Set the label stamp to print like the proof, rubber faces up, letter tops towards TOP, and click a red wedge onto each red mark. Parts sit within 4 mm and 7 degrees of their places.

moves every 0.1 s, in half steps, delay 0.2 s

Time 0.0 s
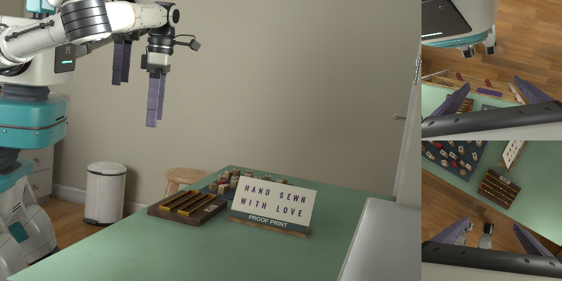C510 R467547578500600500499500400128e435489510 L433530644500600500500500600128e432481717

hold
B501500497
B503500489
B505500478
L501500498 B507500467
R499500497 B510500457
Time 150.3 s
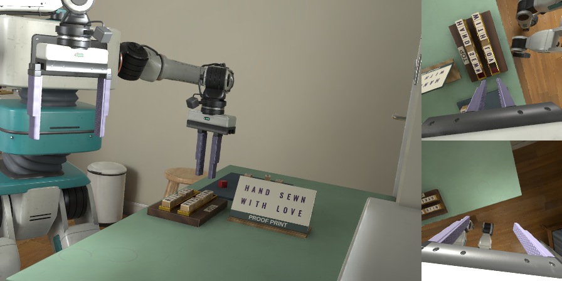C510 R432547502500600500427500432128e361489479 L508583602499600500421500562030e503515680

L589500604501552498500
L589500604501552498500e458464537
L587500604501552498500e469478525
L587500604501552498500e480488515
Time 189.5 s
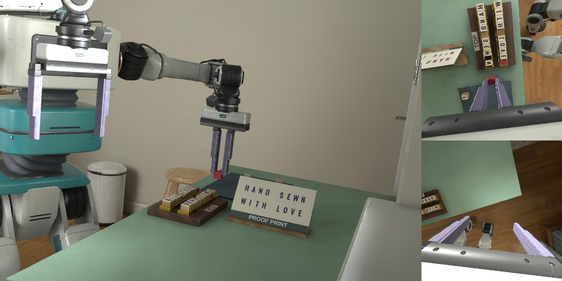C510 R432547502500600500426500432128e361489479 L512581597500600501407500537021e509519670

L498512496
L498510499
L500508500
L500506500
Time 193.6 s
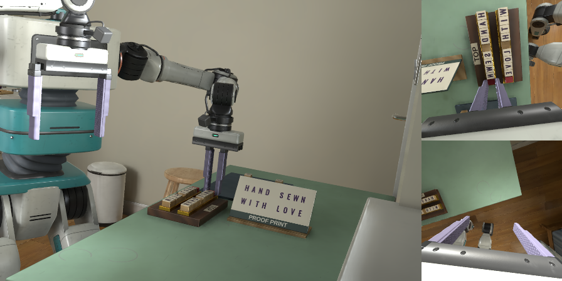C510 R432547502500600500426500432128e361489479 L509593590500600500407500537021e510524665

L498494499
hold
hold
hold
L500500500
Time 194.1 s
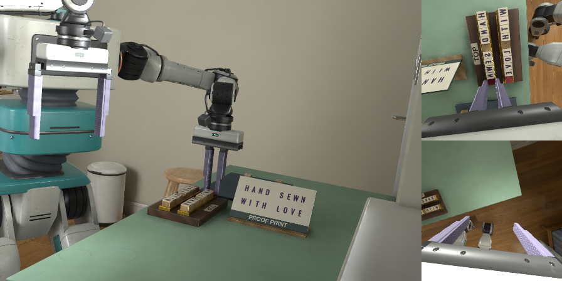C510 R432547502500600500426500432128e361489479 L509592590500600500407500537021e510524665

L500502500499502502511
hold
hold
hold
hold
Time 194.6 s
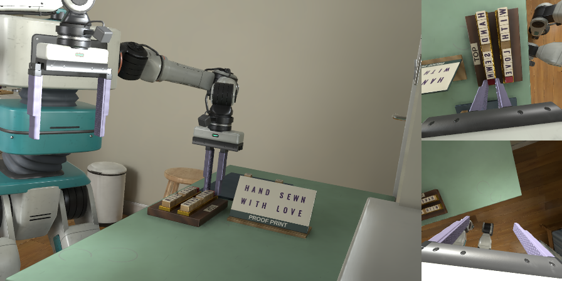C510 R432547502500600500427500432128e361489479 L509593590500600499407500538021e510523665

hold
L500500500
L500488500
L498470499500500500540
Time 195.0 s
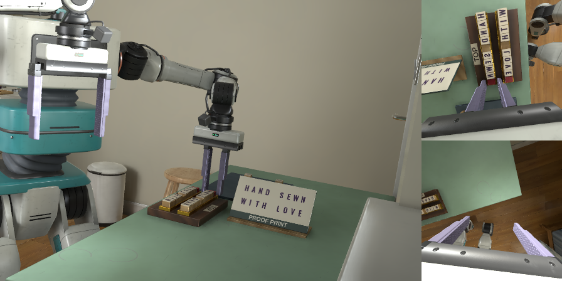C510 R432547502500600500426500432128e361489479 L509592590500600499407500538032e510523665

L495446497501500498540
L491426489500500500540
L476418474500500500538
L464418461502500501500
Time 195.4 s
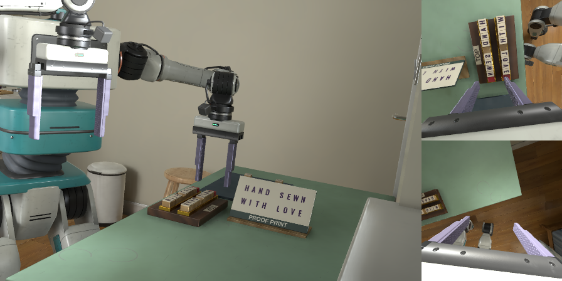C510 R432547502500600500426500432128e361489479 L508583589500600499407501538082e511522665

L458430455
L460448456e519482433
L469468467e512476453
L483484482e506480477
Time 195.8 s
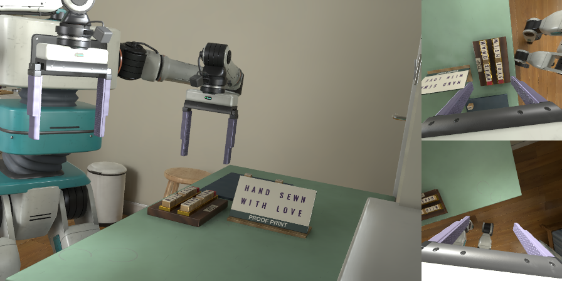C510 R432547502500600500426500432128e361489479 L500565579500600500407500538110e516519650

L493494493e501494491
Le500500500
hold
hold
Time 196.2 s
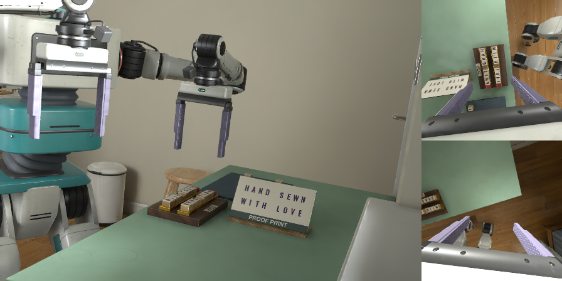C510 R432547502500600500427500432128e361489479 L497563577500600500407500538110e517517646

hold
hold
hold
hold
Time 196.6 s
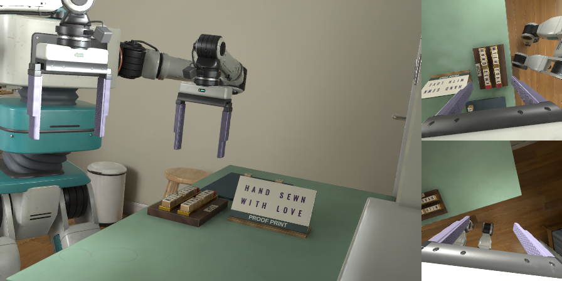C510 R432547502500600500427500432128e361489479 L497563577500600500407500538110e517517647

hold
hold
hold
hold
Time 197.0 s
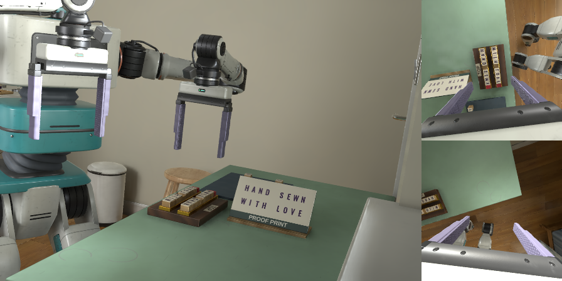C510 R432547502500600500426500432128e361489479 L497563577500600500407500538110e517517647

done
